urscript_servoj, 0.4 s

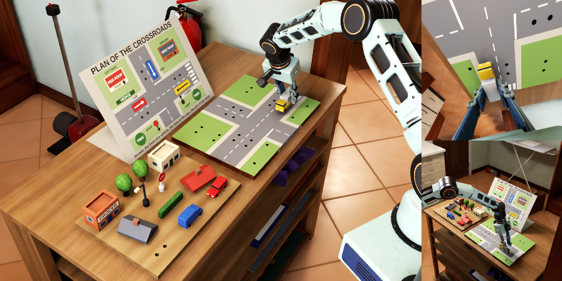R joints 12 60 15 70 -46 50 -91, 693 -144 62, 15 -37 -92, 90 43 -2, 29. Torso joints 435. Camera -303 675 985, 66 -35 -66, -48 -88 -2
servoj([0.2063, 1.0392, 0.2543, 1.2156, -0.8057, 0.8668, -1.5873])
rq_move(202)
set_torso([0.435])

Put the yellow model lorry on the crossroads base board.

servoj([0.2153, 1.0475, 0.2648, 1.1979, -0.7936, 0.8706, -1.5990])
rq_move(255)
